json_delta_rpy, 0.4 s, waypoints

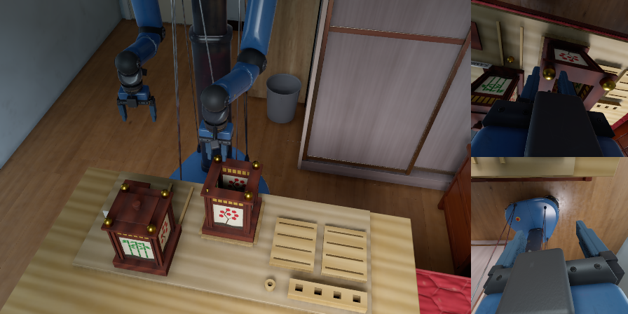R 310 -225 984, 1 0 -100, 0 -100 0, 94. L 515 65 1012, 0 0 -100, 15 99 0, 35. Base. Camera 1407 152 1940, -69 -2 -72, -3 100 0

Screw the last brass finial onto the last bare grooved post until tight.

{"right": {"position": {"x": -0.1, "y": 0.0, "z": -0.3}}, "left": {"position": {"x": 2.9, "y": -1.1, "z": 31.4}, "rotation": {"roll": -2.8, "pitch": -8.2, "yaw": 0.2}}}
